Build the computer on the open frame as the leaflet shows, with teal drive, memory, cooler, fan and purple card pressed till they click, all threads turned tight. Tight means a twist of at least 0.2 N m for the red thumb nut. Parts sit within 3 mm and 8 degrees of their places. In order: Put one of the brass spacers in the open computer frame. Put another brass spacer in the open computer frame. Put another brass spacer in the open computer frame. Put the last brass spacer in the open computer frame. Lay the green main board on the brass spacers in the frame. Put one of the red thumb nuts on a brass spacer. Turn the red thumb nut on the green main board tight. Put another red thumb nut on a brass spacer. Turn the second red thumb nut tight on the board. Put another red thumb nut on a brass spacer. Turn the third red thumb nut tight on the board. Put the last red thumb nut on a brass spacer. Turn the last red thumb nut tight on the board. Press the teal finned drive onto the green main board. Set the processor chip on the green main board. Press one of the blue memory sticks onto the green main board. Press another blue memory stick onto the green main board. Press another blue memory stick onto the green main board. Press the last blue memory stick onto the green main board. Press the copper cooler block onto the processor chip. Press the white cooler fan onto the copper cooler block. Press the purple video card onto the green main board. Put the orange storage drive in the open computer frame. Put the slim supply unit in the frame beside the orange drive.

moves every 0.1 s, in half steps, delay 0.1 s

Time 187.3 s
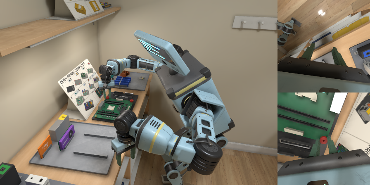C530 R445689558500600500402500481024e491640620 L489672399499600500418499442058e559631370

hold
hold
R500500500500500500510
hold
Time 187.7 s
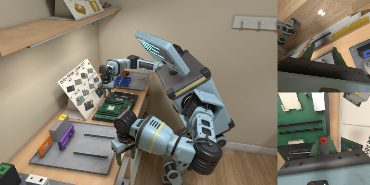C530 R445689558500600500400500509024e491641620 L489672399499600500418499442058e559631370

hold
R500500500500470500500e500492500
R500500500500426500500
R500500500500398500500
